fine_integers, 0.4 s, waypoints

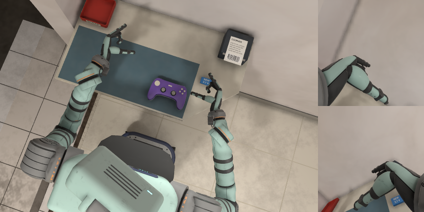R 438 -150 196, 42 89 -19, 90 -43 3, 60, tips 13 -11 103, 13 88 104, 6 36 63. L 492 154 270, 62 -75 -23, -78 -58 -21, 60, tips 13 11 103, 13 -88 104, 5 -37 62. Base. Camera 149 -66 1204, 16 4 -99, 31 -95 1
43840,-15043,19636,-16889,-10998,-14224,5993,1273,-1051,10325,1315,8768,10433,552,3636,6262,49196,15351,27047,18664,-11442,16419,6006,1273,1052,10324,1315,-8767,10434,518,-3661,6228,0,0,0

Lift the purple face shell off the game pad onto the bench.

43498,-7786,13501,-17067,-14114,-10969,6015,1258,-1031,10331,1369,8898,10427,487,3674,6292,48443,4315,18987,19344,-15342,11764,6009,1266,1024,10334,1369,-8898,10427,558,-3639,6198,11,1,1
